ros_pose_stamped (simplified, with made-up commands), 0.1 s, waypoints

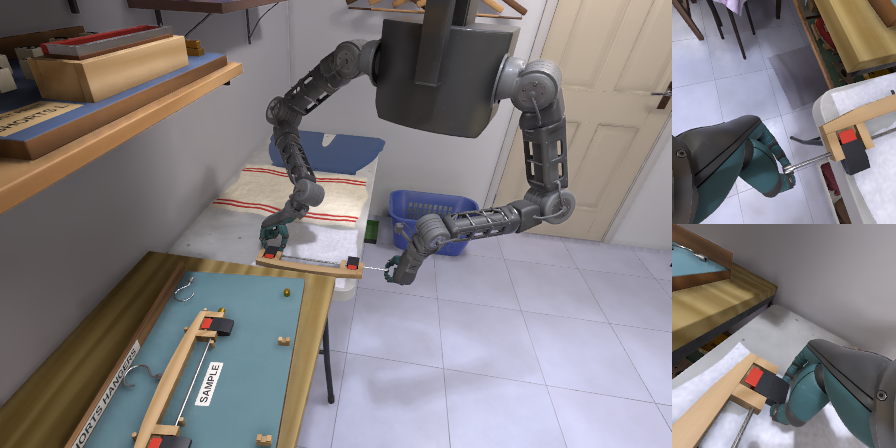R 357 -336 757, 15 5 -99, 36 -93 1, 19, tips 15 23 124, 15 70 125, 7 45 63, -10 42 56. L 256 21 751, -45 -62 -64, -67 -24 71, 5, tips 15 -32 124, 16 -58 125, 7 -45 62, -10 -43 56. Base. Camera 1095 288 1500, -73 -39 -56, -50 87 4
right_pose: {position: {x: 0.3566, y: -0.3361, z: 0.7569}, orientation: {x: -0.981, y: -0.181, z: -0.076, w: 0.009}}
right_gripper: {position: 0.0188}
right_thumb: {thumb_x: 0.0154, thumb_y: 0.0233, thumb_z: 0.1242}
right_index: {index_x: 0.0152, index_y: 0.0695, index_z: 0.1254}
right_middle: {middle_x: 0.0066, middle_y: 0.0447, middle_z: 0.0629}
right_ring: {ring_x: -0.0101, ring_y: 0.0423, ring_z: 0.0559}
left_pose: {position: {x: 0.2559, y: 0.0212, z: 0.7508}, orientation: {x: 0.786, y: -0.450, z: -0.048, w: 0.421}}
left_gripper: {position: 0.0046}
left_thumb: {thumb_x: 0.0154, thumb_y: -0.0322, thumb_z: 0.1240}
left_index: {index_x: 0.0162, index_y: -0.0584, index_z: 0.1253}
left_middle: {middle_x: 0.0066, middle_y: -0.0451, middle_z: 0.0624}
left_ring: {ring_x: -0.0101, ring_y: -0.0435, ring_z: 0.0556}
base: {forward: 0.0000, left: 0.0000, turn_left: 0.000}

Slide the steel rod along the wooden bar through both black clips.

right_pose: {position: {x: 0.3567, y: -0.3365, z: 0.7570}, orientation: {x: -0.980, y: -0.185, z: -0.074, w: 0.007}}
right_gripper: {position: 0.0046}
right_thumb: {thumb_x: 0.0161, thumb_y: 0.0340, thumb_z: 0.1222}
right_index: {index_x: 0.0167, index_y: 0.0597, index_z: 0.1233}
right_ring: {ring_x: -0.0101, ring_y: 0.0423, ring_z: 0.0558}
left_pose: {position: {x: 0.2611, y: 0.0059, z: 0.7508}, orientation: {x: 0.787, y: -0.450, z: -0.050, w: 0.419}}
left_gripper: {position: 0.0000}
left_thumb: {thumb_x: 0.0160, thumb_y: -0.0432, thumb_z: 0.1207}
left_index: {index_x: 0.0178, index_y: -0.0475, index_z: 0.1215}
left_middle: {middle_x: 0.0065, middle_y: -0.0451, middle_z: 0.0623}
